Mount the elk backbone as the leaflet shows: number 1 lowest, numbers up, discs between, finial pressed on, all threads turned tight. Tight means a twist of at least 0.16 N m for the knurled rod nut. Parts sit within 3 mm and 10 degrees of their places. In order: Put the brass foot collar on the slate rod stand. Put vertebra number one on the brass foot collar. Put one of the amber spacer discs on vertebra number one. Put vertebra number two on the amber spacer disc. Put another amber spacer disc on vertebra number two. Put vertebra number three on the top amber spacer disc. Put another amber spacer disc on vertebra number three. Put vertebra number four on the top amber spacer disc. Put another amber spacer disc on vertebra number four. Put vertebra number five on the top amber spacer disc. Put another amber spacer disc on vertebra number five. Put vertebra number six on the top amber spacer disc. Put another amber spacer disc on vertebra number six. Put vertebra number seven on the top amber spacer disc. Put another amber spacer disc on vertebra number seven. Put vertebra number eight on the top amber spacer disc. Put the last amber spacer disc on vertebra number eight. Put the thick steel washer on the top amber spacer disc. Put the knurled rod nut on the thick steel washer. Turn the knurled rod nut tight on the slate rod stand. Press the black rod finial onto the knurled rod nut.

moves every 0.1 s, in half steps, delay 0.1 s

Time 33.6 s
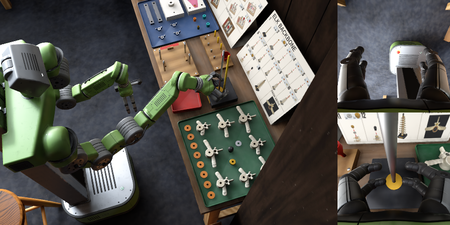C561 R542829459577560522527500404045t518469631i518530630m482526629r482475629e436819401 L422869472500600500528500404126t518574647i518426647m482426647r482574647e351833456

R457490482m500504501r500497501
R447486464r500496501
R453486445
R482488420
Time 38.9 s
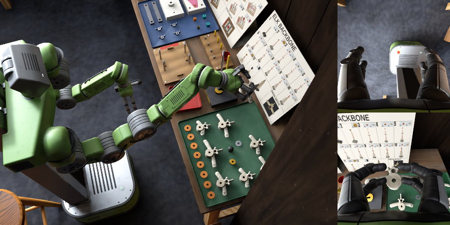C561 R561775431577560522528500404019t518479629i518515628m482524631r482477630e454783391 L422869472500600500528500404126t518574647i518426647m482426647r482574647e351832456

R485392519
R482394522
R476398530e493414519 Le503502500
R462418547
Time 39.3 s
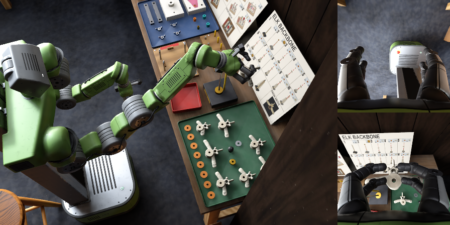C561 R558753436576561522528500404019t518479629i518515628m482524631r482477630e453761394 L422869472500600500528500404126t518574647i518426647m482426647r482574647e351832456

R450442567
R443472580
R443490580e472498547
R453508564e481516539
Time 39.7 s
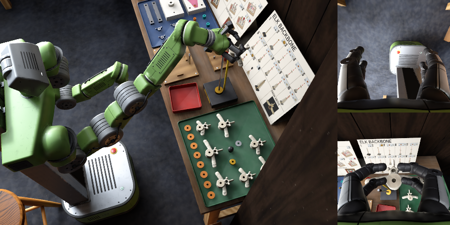C561 R546742453577560522528500404019t518479629i518515628m482524631r482477630e447751404 L422869472500600500528500404126t518574647i518426647m482426647r482574647e351833456

R466516543e487522528
R482522522
R494526505
R497518500
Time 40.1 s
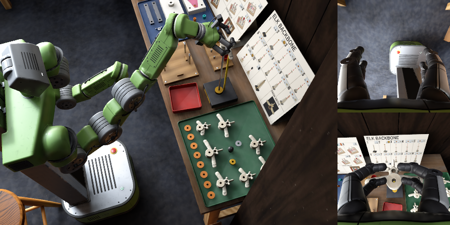C561 R542747460577560522528500404019t518479629i518515628m482524631r482477630e445756409 L422869472500600500528500404126t518574647i518426647m482426647r482574647e351833456

R497504497
hold
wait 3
R499500496
R497498494
